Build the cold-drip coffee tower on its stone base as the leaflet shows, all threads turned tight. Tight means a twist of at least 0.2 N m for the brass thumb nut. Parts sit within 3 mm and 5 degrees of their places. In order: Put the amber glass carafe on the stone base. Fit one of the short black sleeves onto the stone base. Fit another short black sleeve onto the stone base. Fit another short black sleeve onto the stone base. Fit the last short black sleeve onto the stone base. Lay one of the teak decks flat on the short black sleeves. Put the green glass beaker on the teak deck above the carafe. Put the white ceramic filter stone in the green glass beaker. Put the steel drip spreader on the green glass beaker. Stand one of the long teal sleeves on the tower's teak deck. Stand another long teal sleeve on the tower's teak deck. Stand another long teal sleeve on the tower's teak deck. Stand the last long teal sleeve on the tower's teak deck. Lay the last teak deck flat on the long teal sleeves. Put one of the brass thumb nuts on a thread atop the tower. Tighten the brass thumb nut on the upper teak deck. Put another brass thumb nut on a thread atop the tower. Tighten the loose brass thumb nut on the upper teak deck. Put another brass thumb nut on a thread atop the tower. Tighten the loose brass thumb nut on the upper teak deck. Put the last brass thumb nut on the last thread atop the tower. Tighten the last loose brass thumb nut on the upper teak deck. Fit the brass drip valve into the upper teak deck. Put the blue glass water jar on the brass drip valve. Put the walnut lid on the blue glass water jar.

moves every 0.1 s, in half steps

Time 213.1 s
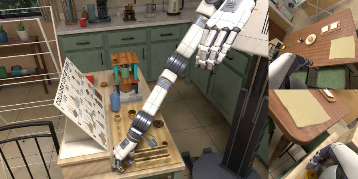C532 R483687396500600500413500450021t515526624i524561626m506562625r490540565l479539559e545604471 L549553371500600500577500564096t515512623i521394624m504394625r487393622l472396602e632528337

R500454500t501511497i499493498m500495498r500500497l501501497
R500418500t501510498r500500497l501501497
R501392502r500500497e476500555
R499378505t501512498i499492498m500494498r500500497l500500498
R497378515500504500500t501514497r500500497l500500498
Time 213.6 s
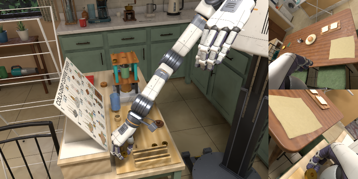C532 R482664396500600500413500450020t515526624i524560626m506562625r490540560l479540554e541605482 L549553371500600500577500564096t515512623i521394624m504394625r487393622l472396602e632528337

R495388535500508500500t502515496l500500498
R491400561500512500500m499494497r500501498l500501498
R487412581502514499500i498492497
R486420596502516499500
R488432604502514499500r499501499l500501499e483486586
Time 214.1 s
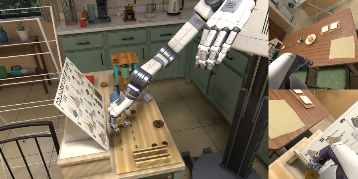C532 R480642413499600500408500460019t515527624i524561626m506562625r491541557l479541552e537604497 L549553371500600500577500564096t515512623i521394624m504394625r487393622l472396602e632528337

R488436611502514499500
R489442613502514499500
R490446614500516500500m500494498r500501499
R491450616500514500500
R492454618500514500500
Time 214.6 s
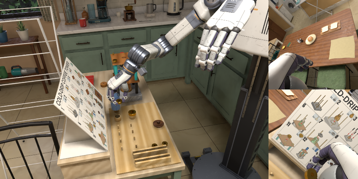C532 R478628441499600501404499471019t515527624i524561626m506562625r490542556l478542551e536600520 L549553371500600500577500564096t515512623i521394624m504394625r487393622l472396602e632528337

R494458619502514499500
R497460619502512499500
R497464619502512499500
R498466621499512498500e521438605
R501470622499512498500
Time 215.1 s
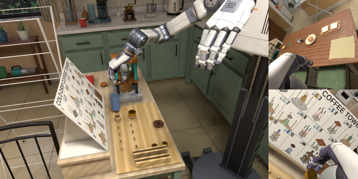C532 R477619470500600501402500482019t515527624i524561626m506562625r490542556l478542551e539589544 L549553371500600500577500564096t515512623i521394624m504394625r487393622l472396602e632528337

R502472624502510499500
R505474622502510499500
R506476619500510500500e565466573
R507478621500508500500e580500555
R509482624502508499500
